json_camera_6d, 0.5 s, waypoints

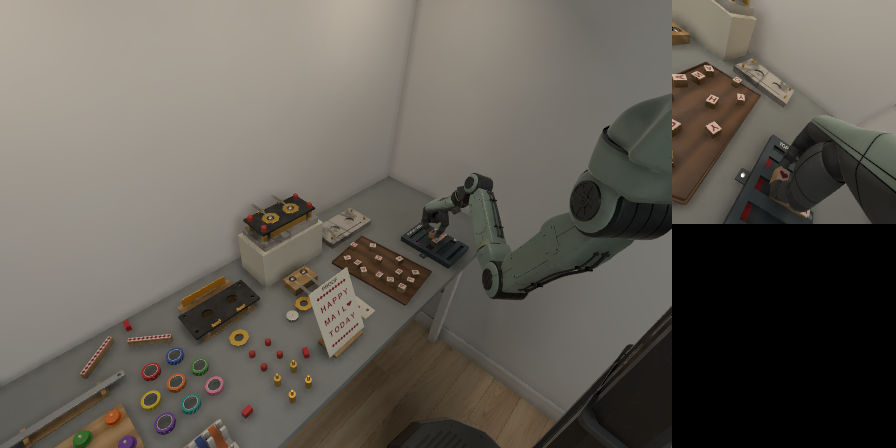R 366 28 1351, 2 84 55, -68 -39 62, 8, tips 20 38 148, 21 75 150, 8 54 76, -13 51 68. Base. Camera 931, 5 -79 -62
{"arm": {"position": [0.366, 0.028, 1.351], "rotation": [-0.729, 0.388, -0.563, -0.684, -0.388, 0.618], "gripper": 0.008, "thumb": [0.020, 0.038, 0.148], "index": [0.021, 0.075, 0.150], "middle": [0.008, 0.054, 0.076], "ring": [-0.013, 0.051, 0.068]}, "base": [0.000, 0.000, 0.000]}

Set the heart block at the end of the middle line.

{"arm": {"position": [0.370, 0.048, 1.369], "rotation": [-0.698, 0.413, -0.585, -0.715, -0.378, 0.588], "gripper": 0.000, "thumb": [0.021, 0.051, 0.145], "index": [0.023, 0.063, 0.146], "middle": [0.008, 0.054, 0.076], "ring": [-0.013, 0.050, 0.068]}, "base": [0.000, 0.000, 0.000]}
